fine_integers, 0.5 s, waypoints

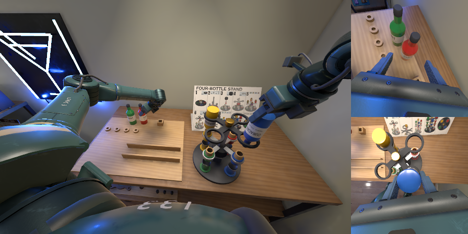R 473 -52 363, 29 22 -93, 62 -79 1, 51. L 530 504 143, 12 66 -74, 99 -14 4, 82. Base. Head 30 40. Camera 104 42 595, 66 38 -64, 50 -87 0
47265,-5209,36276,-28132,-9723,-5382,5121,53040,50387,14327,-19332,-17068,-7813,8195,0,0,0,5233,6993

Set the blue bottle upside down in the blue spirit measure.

47215,-5220,36402,-28113,-9733,-5397,4242,53201,51692,12852,-19080,-17087,-7391,8195,-1,-6,0,5218,6988
